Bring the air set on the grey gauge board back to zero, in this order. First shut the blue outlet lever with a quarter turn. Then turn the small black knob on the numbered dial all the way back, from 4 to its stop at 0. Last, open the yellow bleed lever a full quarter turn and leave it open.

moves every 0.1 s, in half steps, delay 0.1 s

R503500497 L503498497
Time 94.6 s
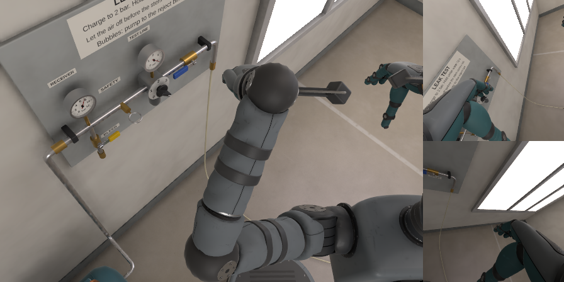C560 R608635359500600500498500600096t515488623i521606624m504606625r487607622l472604602e674603329 L531625340500600500502500400096t515512623i521394624m504394625r487393622l472396602e514624273

Lm500502500
Li498500500m500519499r500511501l500502501
Li496500500m500544485r500542494l502524507
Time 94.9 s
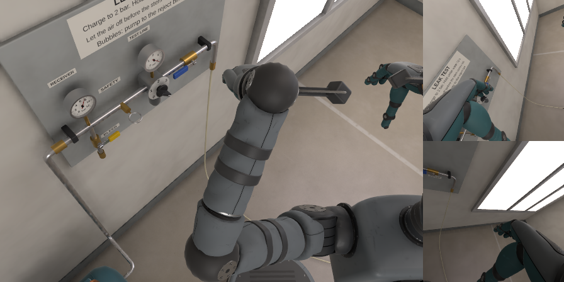C560 R608635359500600500498500600096t515488623i521606624m504606625r487607622l472604602e674603329 L531625340500600500502500400096t515512623i521394624m504399625r487396622l472396603e514624273

Li495500500m501555462r502563467l506554496
Lm502541456r503551448l507561468
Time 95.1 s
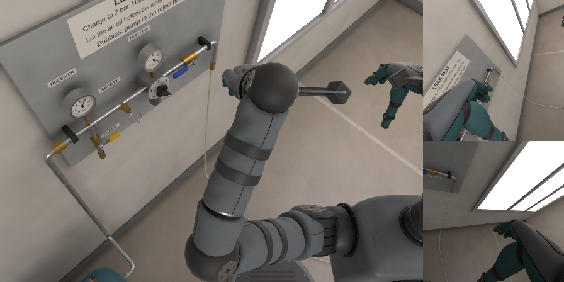C560 R608635359500600500498500600096t515488623i521606624m504606625r487607622l472604602e674603329 L531625340500600500502500400080t515512623i517394624m504439609r488437613l474423609e514624273

Li498500500m502518469l505539455
Lm501504487l501511465
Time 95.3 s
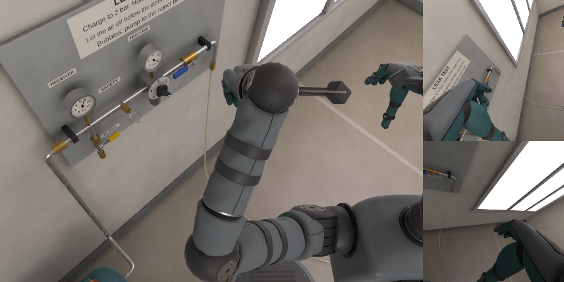C560 R608635359500600500498500600096t515488623i521606624m504606625r487607622l472604602e674603329 L531625340500600500502500400071t515512623i516396624m506456581r490460575l479462577e514624273

Lm500501494l500500486
Li500501500m500500496r500499495l500499493
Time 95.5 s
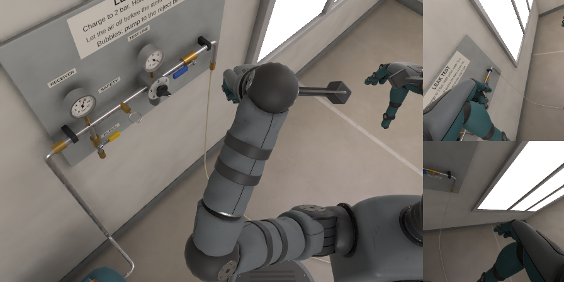C560 R608635359500600500498500600096t515488623i521606624m504606625r487607622l472604602e674603329 L531625340500600500502500400072t515512623i516395624m506457578r490461571l478462563e514624273

L501504503503506503500t500494501i500506501m500500497
L500512508508518509500t500489501i500511501
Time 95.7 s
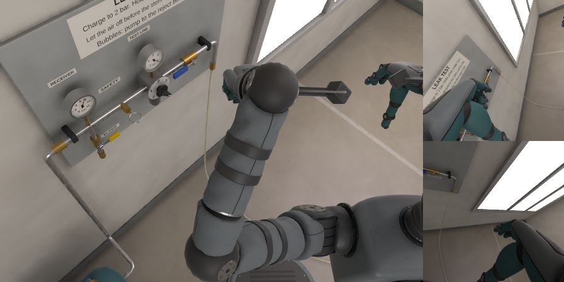C560 R608635359500600500498500600096t515488623i521606624m504606625r487607622l472604602e674603329 L531625340499600501500501400069t515511623i516397624m506457575r490460567l478461560e514624274

L497524518514532517500t500488501i500514501
L494534525518542524500t500487500i500514500
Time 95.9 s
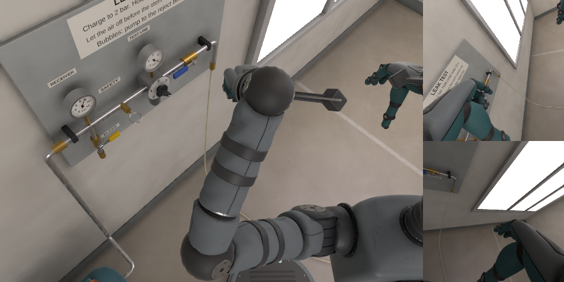C560 R608635359500600500498500600096t515488623i521606624m504606625r487607622l472604602e674603329 L530628343494600506488505401056t515502624i516406625m506457575r490460566l478461559e511628275

L492542531518548531500t500487500i500513500
L494544534517550533500t500487500i500511500
